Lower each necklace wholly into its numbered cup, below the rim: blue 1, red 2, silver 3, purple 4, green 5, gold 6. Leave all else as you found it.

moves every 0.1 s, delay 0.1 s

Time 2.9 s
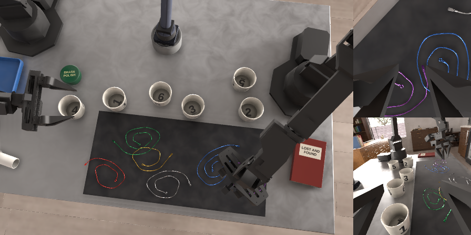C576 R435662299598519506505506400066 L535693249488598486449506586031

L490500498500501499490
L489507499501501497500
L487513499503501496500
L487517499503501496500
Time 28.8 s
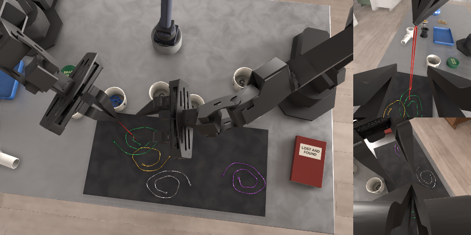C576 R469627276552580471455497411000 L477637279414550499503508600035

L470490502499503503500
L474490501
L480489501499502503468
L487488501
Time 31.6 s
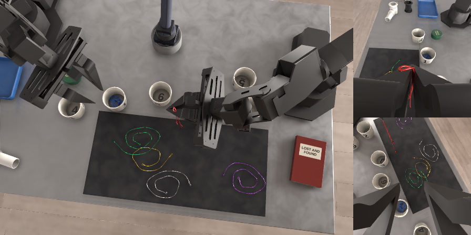C576 R457626289535591479455497411028 L497637286429569511521506598000

L577497515495508485500
L576498516495507485500
L574498519495507485500
R498486506 L570498521496507486500
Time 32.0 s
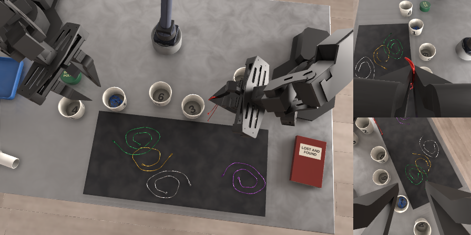C576 R456626291533592480455496411031 L521638291443581513531506595000

L564498521496506487500
L557498519496505488500
L549499515496504490500
L541499511497503492500
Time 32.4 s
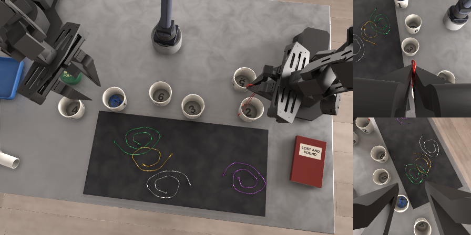C576 R456626291533592480455496411031 L541638297457589514538505592000

L532499507497502494500
L524498505498501496500
L515498503
hold
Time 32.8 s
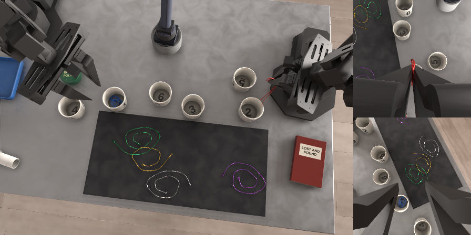C576 R456626291533592480455496411031 L552638300465593512542504591000

hold
hold
hold
hold
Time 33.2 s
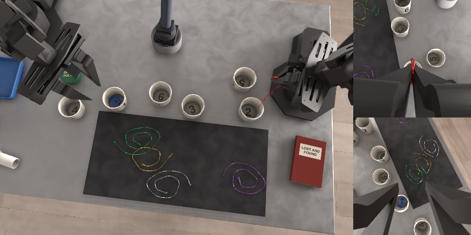C576 R456626291533592480455496411031 L554638301466593512542503591000

hold
hold
hold
hold
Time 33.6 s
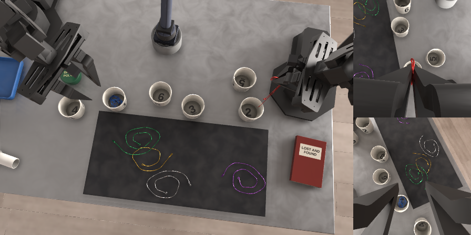C576 R456626291533592480455496411031 L554638301466593512542503591000

L501505501
L500515502498501500500
L501529503
L501541504498502500500
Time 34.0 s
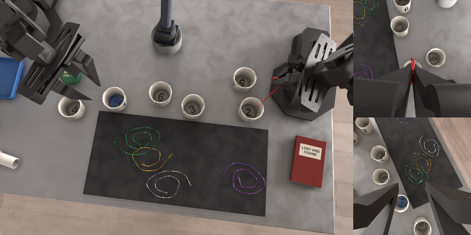C576 R456626291533592480455496411031 L554640301466593512541503591000

L501554504498502499500
L499562503499502499500
L498567503499502499500
L497567502
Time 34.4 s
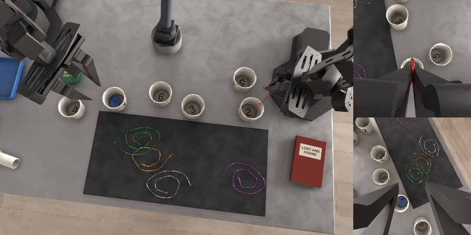C576 R456626291533592480455496411031 L555656302468594511543504590000

L497566502500502499500
L497563502
L499558502
L500552503500501500500
